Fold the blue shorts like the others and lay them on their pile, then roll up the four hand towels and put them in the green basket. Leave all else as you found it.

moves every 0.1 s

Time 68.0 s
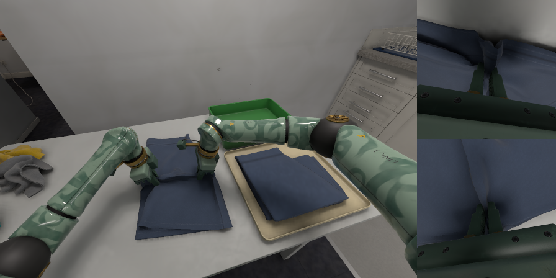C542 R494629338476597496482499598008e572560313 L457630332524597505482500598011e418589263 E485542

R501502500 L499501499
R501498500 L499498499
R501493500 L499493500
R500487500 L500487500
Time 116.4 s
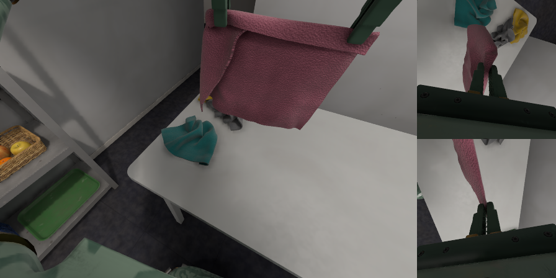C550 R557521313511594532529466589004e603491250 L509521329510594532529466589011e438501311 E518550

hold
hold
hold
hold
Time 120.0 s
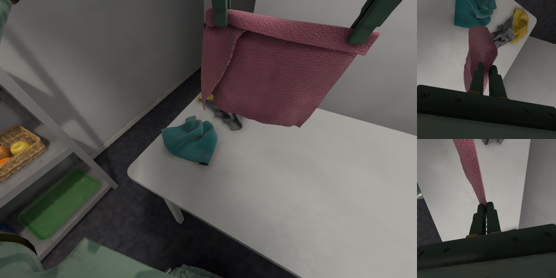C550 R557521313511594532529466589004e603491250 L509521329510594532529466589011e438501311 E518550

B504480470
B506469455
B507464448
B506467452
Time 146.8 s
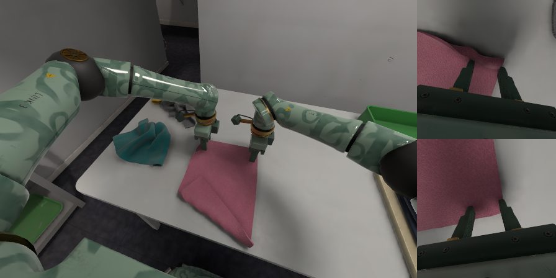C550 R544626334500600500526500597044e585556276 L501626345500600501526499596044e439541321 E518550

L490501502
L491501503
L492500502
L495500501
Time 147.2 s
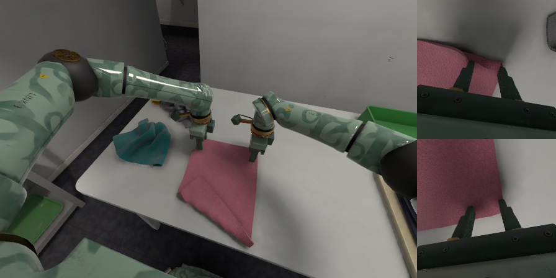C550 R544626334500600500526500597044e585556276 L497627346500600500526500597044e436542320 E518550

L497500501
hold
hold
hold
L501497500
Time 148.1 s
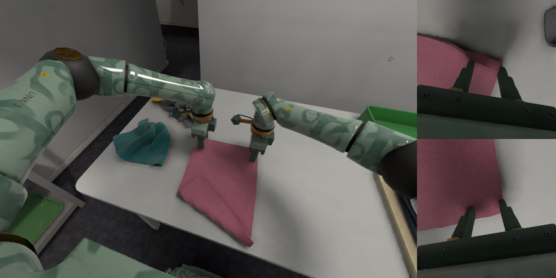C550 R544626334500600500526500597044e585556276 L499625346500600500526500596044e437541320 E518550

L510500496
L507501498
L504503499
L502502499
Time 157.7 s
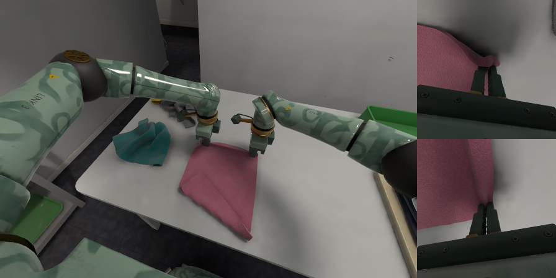C550 R544625334501600500526500597004e585555276 L502626345500600500526500596005e440542320 E518550

R500495500 L500494500
hold
hold
R500499499
hold
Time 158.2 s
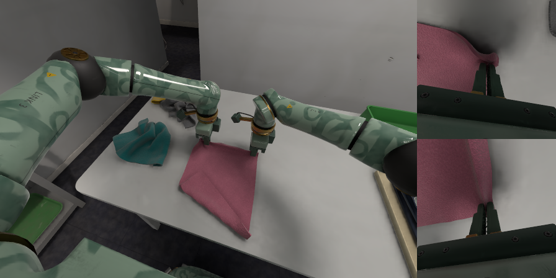C550 R544624334501600500526500597004e586554277 L502624345500600500526500596005e440541320 E518550

hold
hold
R501493500501500500500 L500493499
R502486499502500500500 L501485499501500499500
R503477499503500500500 L503477499503500499500
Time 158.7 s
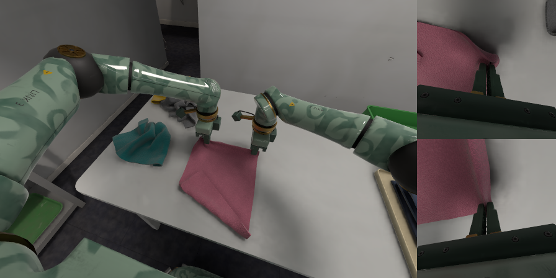C550 R545621334501600502526498597004e587552276 L502622345500600501526499596005e439539320 E518550

R504472499503501499500 L504472499503500499500
R505469500503501499500 L505469500503500499500
R505469500503501499500 L505469501503500499500
R505469500503501499500 L505469501503500499500
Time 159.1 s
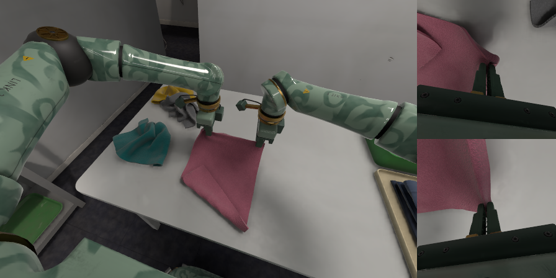C550 R547608334502600506527493596004e592545275 L504609345502600506526494596005e438532320 E518550

R505469501503500499500 L505469502504501499500
R505469502503500499500 L506470502504501500500
R505469502504501499500 L506470503504500500500e502480497
R505470503504501499500 L506469503504500499500e502481497
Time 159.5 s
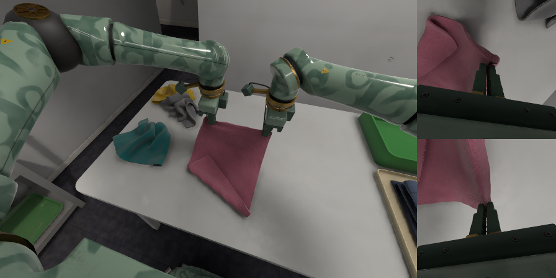C550 R549595334503599511527488596004e595537274 L507596346503599511527488596005e438524319 E518550

R505470503505501499500 L505469503505500498500e498482496
R506468504506500498500 L505468505506501498500
R506467505507500497500 L506467505506501498500
R507466506507501497500 L507466506507500498500
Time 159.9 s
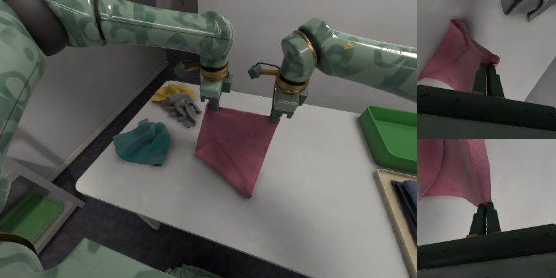C550 R551582336506598520527480594004e597529273 L509583348506598519527480594005e437517318 E518550

R507466507507501498500 L507466507508500498500
R508465507507501498500 L508465508508501498500
R508465508508501498500e503485495 L508465509508501498500
R509466509508501497500e502486495 L509466509507501498500
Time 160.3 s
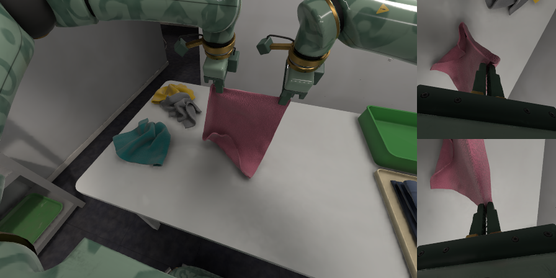C550 R554567339509595530528469591004e599521270 L513568352509595530527469591005e438510315 E518550

R509467509507501497500 L509466510507501498500
R509468510507500498500 L509467511508500498500
R509469511508500498500 L509470511508500497500
R510472512508501497500 L511472512508501497500
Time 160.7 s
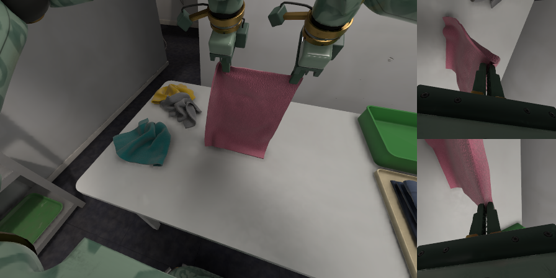C550 R558553344512591539527459587004e599515268 L517554357512591539527459587005e440505314 E518550

R511475512508501497500 L510474513508501498500
R511478513508501498500 L510478514508500498500
R511481514508501498500 L511481514508500498500
R511484516508500497500 L511484517508500497500
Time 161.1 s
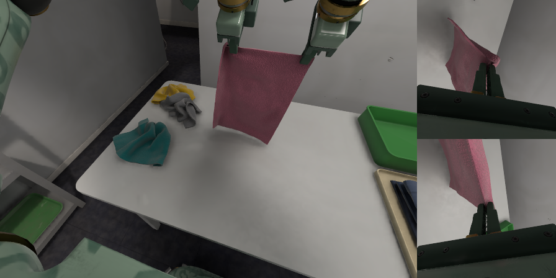C550 R563544350515586549527449582004e598512267 L521545363515586548526449582005e444503313 E518550

R511487518509500496500 L511486519509501497500e510499500
R511488523510500497500 L511488524510500497500e510501500
R511489528510500497500 L511489528511500497500e511503501
R511491531510500497500 L511491531511500497500
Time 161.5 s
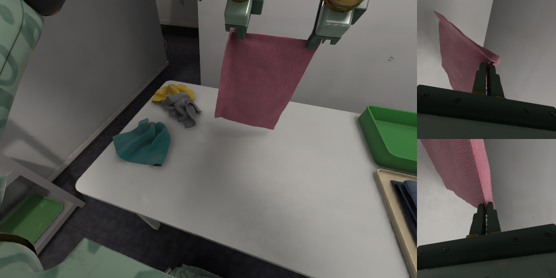C550 R568539359519578559524438574004e597512268 L526540373519578559524438575005e449504313 E518550

R511492532510500496500 L510492532510500497500
R509494527509500497500 L508495526508500497500
R507497519507500498500 L506497519506500498500
R503498509 L502498510504500499500
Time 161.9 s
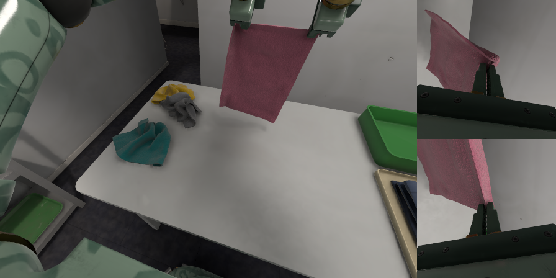C550 R572537371522570568522429567004e593515271 L530538384522571567522429567005e454507314 E518550

hold
L499499499
hold
hold
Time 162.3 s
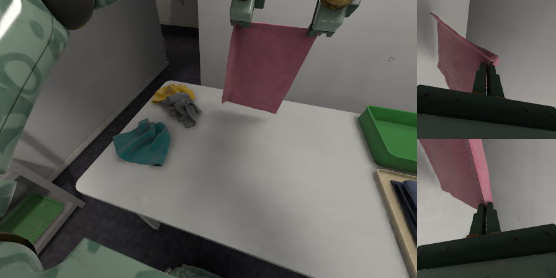C550 R572536372522569569521428566004e593515272 L531537385522570568521428566005e454508314 E518550

hold
hold
hold
hold
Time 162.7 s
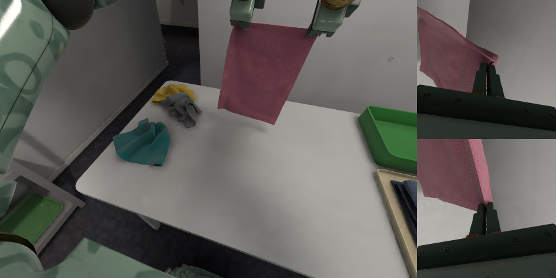C550 R572536372522569568522428566004e593515272 L531537385522570568521428566005e454508314 E518550

hold
hold
hold
hold
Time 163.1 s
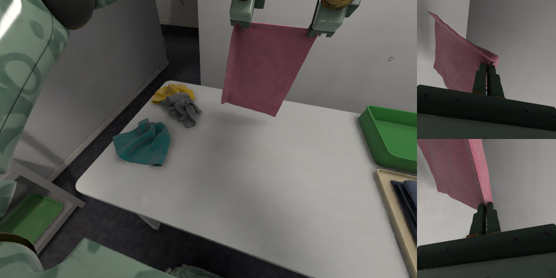C550 R572536372522569568522428566004e593515272 L531537385522570568521428566005e454508314 E518550

hold
hold
hold
hold
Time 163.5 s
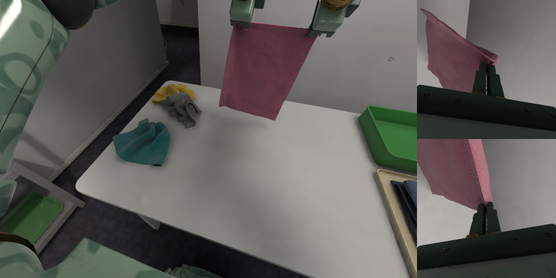C550 R572536372522569568522428566004e593515272 L531537385522570568521428566005e454508314 E518550

hold
hold
hold
hold
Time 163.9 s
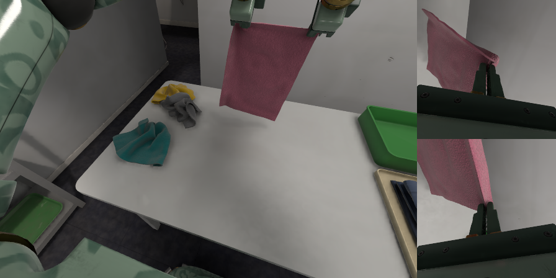C550 R572536372522569568522428566004e593515272 L531537385522570568521428566005e454508314 E518550

hold
hold
hold
R500506500 L500506500
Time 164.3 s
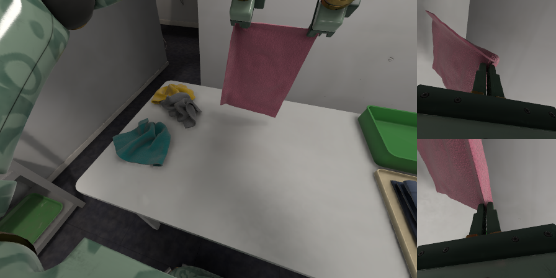C550 R572536372522569568522428566004e593515272 L531537385522570568521428566005e454508314 E518550

R500513500 L501513500
R501520500 L501519501
R500522499 L500521499
R498520494499500500500 L498520494500500500500
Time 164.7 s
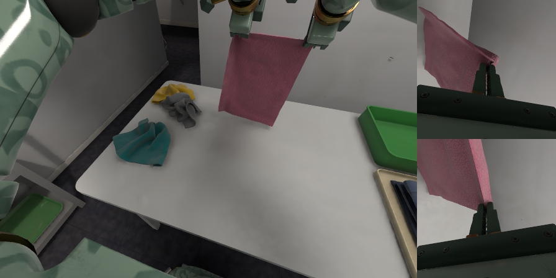C550 R572544372522569568522428566004e595519272 L531545385522570568521428566005e454511315 E518550

R496517487498500501500 L496517488498500500500
R493513479497500501500 L493513479
R491512473497500501500 L492512473497500501500e484493499
R491511470497500501500e515503492 L490511471497500501500e485491499
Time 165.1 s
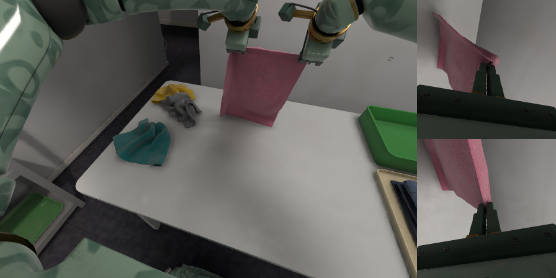C550 R570551364521572566522431568004e600520269 L529552377522572566522430568005e448511316 E518550

R491512470497500501500 L490512471497500502500
R492515474496500501500 L492515473496500502500
R492515477496500501500 L493515476495500501500
R492516476495500501500 L493516477495500501500
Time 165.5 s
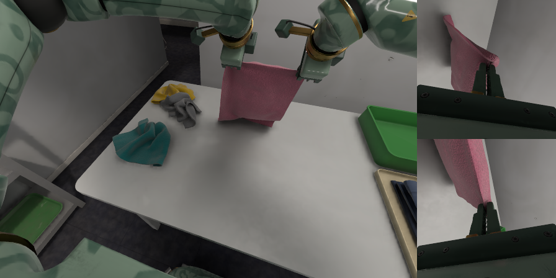C550 R566557353520575563523434572004e605521266 L525558366521575562523434572005e443509315 E518550

R492517477495500502500 L493517478496500502500
R493518478495500502500 L493518478496500502500
R494518479495500502500 L493518478495500502500
R493518479495500501500 L493518479495500502500
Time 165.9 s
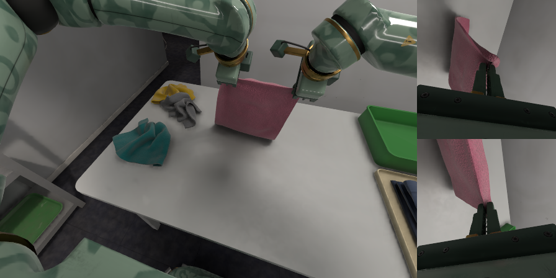C550 R563565344518580557525440576004e608523264 L522566357519579558524439576005e440510315 E518550

R493518478495501501500 L493519479495500501500
R493519478495501501500 L493519479495500501500
R493519479495500502500 L494519479495500502500
R493519480495500502500 L494519479495500502500
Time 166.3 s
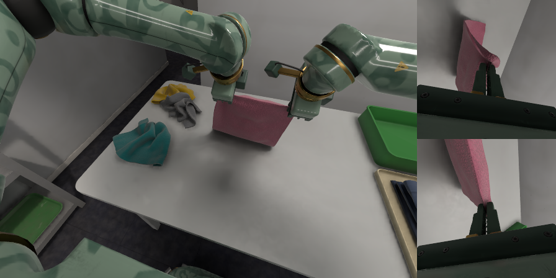C550 R560573335517584552526445579004e609526264 L519574348517584552525445580005e439511316 E518550

R494519479495500502500 L494519479495500502500
R493519479495500501500 L493519479495500501500
R493519479495500501500 L493519479495500501500e498503501
R493519479495500502500 L493519479495500502500e501503501
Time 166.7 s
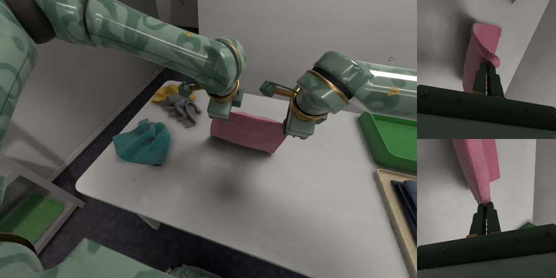C550 R557581326515587546527451583004e611529263 L516582339516587547526451583004e438513316 E518550

R494519478495500502500 L494519479495501502500e502503501
R493518478495500502500 L494520478495500502500e502506502
R492519478494500502500 L493519478494500502500e501506502
R493519479494500502500 L493519479494500502500
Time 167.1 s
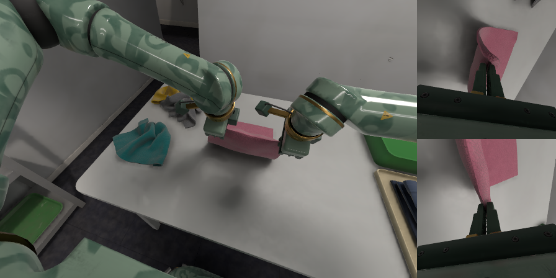C550 R554590317513591540528458586004e612534263 L513591330513591540528458586004e439515317 E518550

R494519478494500502500 L493520478494500502500
R493519478494500502500 L493520478494500502500
R493519478494500502500 L493519478494500502500
R493519478494500501500 L493519479494500502500
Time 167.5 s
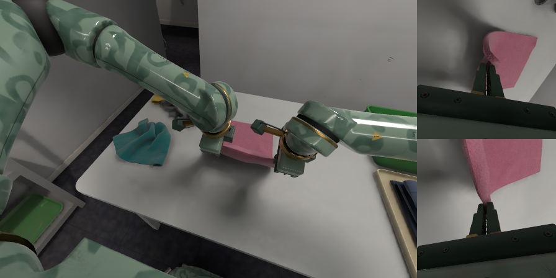C550 R552599308510594532529466589004e612538263 L510600321511594532529466590004e440519318 E518550

R493519479494500502500 L494519479494500502500
R493519480494500502500 L494519480494500502500
R494519480494500502500 L494519480494500502500
R494518480493500502500 L494519480493500502500
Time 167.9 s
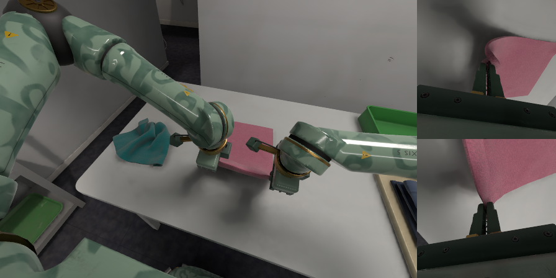C550 R549607299508597524530475592004e612544262 L507608313508597524530475592004e441523319 E518550

R493518480492500503500 L493518481492500502500
R493518480489500504500 L493518481489500503500
R494517481486500505500 L494517481486500504500
R495513485487500504500 L496513485487500504500
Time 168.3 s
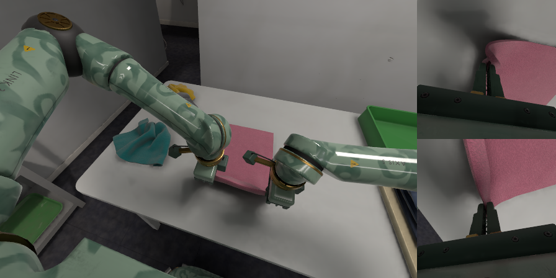C550 R546615291503600509531491595004e612550262 L505616305503600509530491595004e441529320 E518550

R497508490491500503500 L497508490490501503500
R498504494495500502500 L498504494
hold
R500500499499500500500
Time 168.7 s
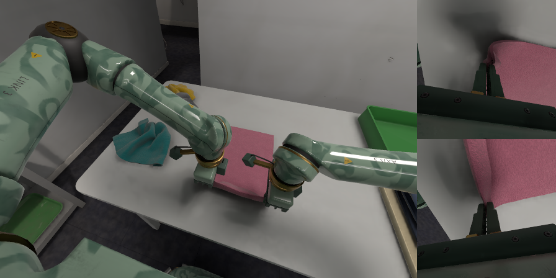C550 R545617289500600500531500595004e611552261 L504618302501600500531500595004e441531320 E518550

hold
hold
hold
R500500500497500501500 L499500500497500501500
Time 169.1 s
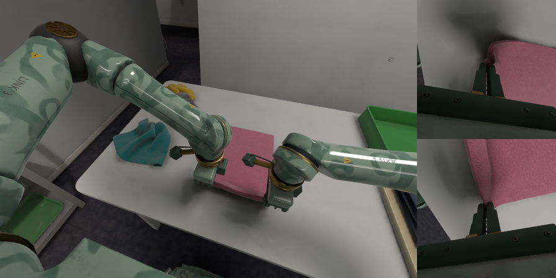C550 R545618289500600499531501595004e611552262 L504618302501600500531500595004e441531320 E518550

R500500500494500502500 L499501500494500503500
R500501500491500503500 L500502500490500503500
R500501500488500504500 L501502500488500504500
R500502501487500504500 L500502501487500504500
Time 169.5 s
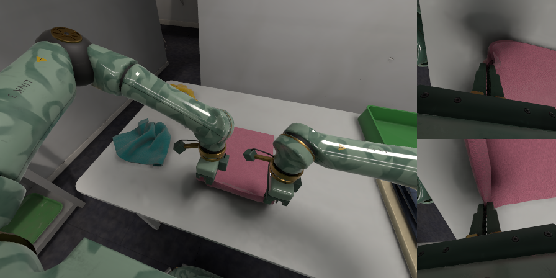C550 R545618289495599485531516594004e611553262 L504619302495599485531516594004e442533320 E518550

R500502501487500504500 L500501501487500504500
R500502500487500504500 L499502501487499504500
R500501500487500504500 L500502500487500505500
R500501501487500504500 L500502500487500505500
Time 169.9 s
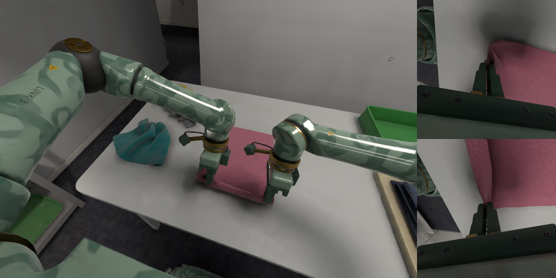C550 R545619289489593466529535589004e608554264 L504620303489593466529536589004e444537321 E518550

R501502501487500504500 L500501501487500504500
R500502500487500504500 L500502501487500504500
R500502500487500504500 L500502501487500504500
R500501501487500504500 L500502500487500505500
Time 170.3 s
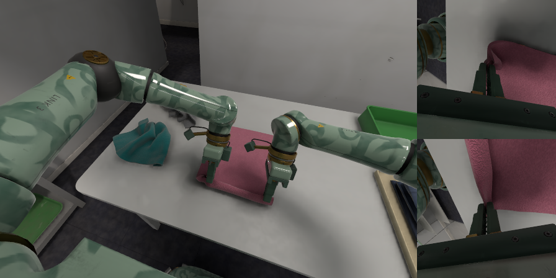C550 R546620290484584449526554580004e603555267 L504621304484584449526554580004e448542320 E518550

R501501501487500504500 L500502501487500504500
R500502501487500504500 L500502501488500504500e511520497
R500502500487500504500 L500502501488500504500e511525496
R501502500488500504500 L500502500487500505500e510531494
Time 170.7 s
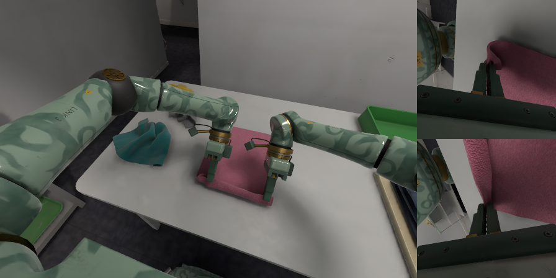C550 R546621290479572434522570568004e597557270 L505622304479572434522569569004e453550319 E518550

R501502501488500504500 L500502499487500505500e506547488
R500502501490500503500 L499502500491500503500e501550485
R499501500493500502500 L498503501496500502500e499539485
R500500499 L498502500
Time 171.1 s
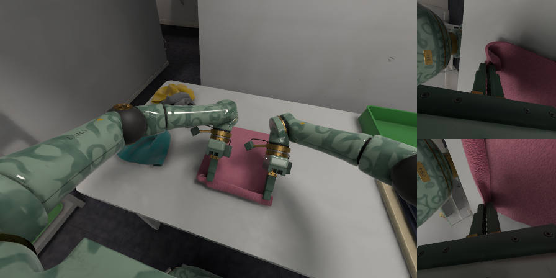C550 R546622291476562425519579559004e591559273 L505623304476564426520577560004e455568314 E518550

hold
hold
hold
hold
R500500500499500500500 L500500500
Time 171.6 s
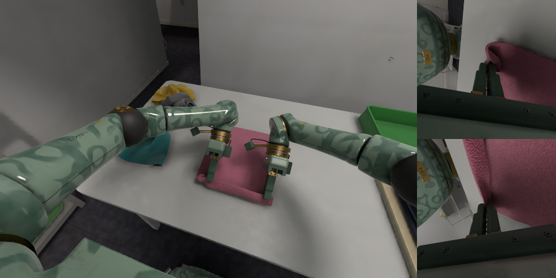C550 R546622291476562425519579559004e590559273 L504623304476564427519577561004e455569313 E518550

R501500502 L500500501e500505497
R501501503 L500501502
R501501504 L501502504500499500500
R502501504502500499510 L501501505501500499510
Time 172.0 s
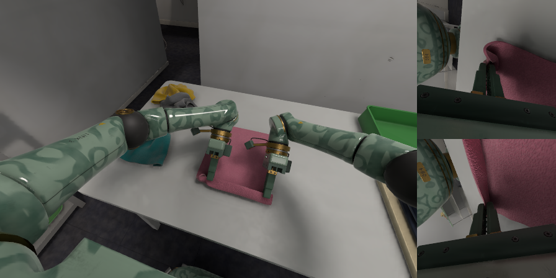C550 R546622293475562425519579558004e588559274 L505623306477564427519577561007e456570313 E518550

R502501504507499497506 L501500504506500498505
R501501503512499496508 L501500503512500496500
R500500502515500495500 L501500503515500495505
R501499502515500495503 L501499503515500495510
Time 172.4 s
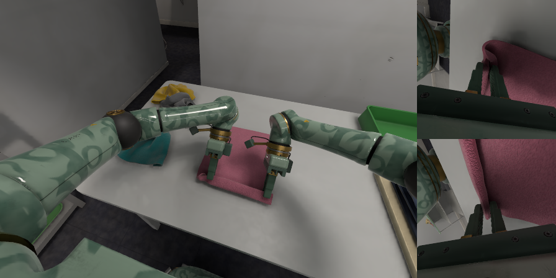C550 R547623294481575437523566572018e594557272 L505623307480577439524564573019e451571313 E518550

R501499503515500496500 L501499502515500495500
R501500503515500496504 L501500502515500495504
R501500502515500495500e515500491 L501500502515500495500
R500499503515500495506 L501499503515500496506
